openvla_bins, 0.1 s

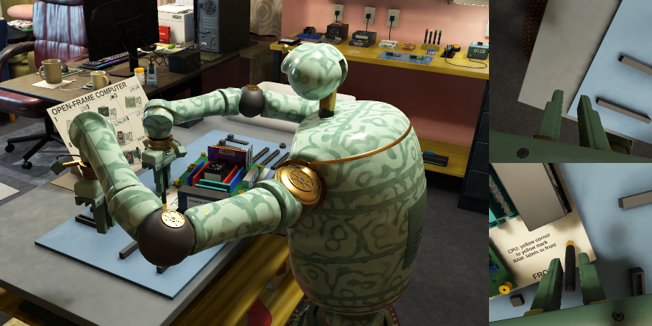R -228 65 1413, -1 90 43, -49 37 -79, 20. L -294 130 1068, -1 90 43, 32 -41 86, 19. Base. Camera 1595, 2 -90 -44

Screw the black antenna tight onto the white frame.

128 128 128 130 90 110 46 128 128 128 128 128 128 43 128 128 128
